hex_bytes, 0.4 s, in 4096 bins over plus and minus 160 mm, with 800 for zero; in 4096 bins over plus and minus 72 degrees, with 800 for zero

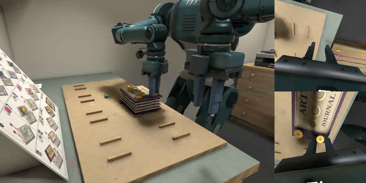R 64 209 607, 0 100 0, 57 0 82, 25. L 155 154 356, 0 100 0, 44 0 -90, 34. Base. Camera 1097, 0 32 95, 100 1 0

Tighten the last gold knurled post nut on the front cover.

7FD7FC7FF8077FC80AAF7800800800800800800B20800800800
